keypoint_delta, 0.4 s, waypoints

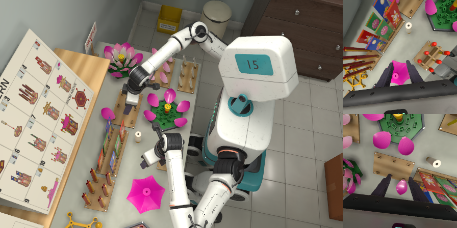R -59 1152 671, -19 98 6, -7 5 -100, 62. L 47 1118 392, -24 97 6, 81 16 57, 46. Base. Camera 1265, 11 87 48, 99 -12 0

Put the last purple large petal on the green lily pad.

R433535488478495498461487500 L500500500500499500500500500 B500500500
